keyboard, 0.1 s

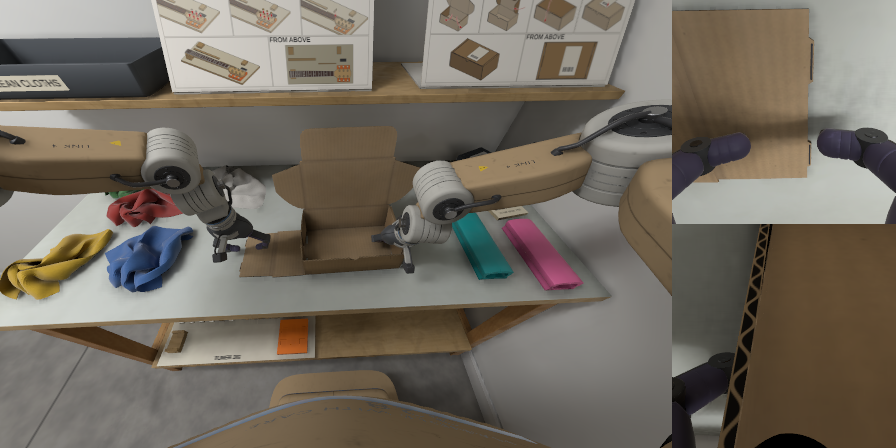R 149 497 374, -2 86 51, -100 0 -5, 5, tips 0 -14 131, 0 8 129. L -229 491 338, 4 98 17, -100 5 -6, 40, tips 0 28 130, 0 -28 130. Base. Head -3 49. Camera 1309, 0 76 66, 100 0 0

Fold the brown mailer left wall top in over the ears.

R> x5 L> d1 f5 s1
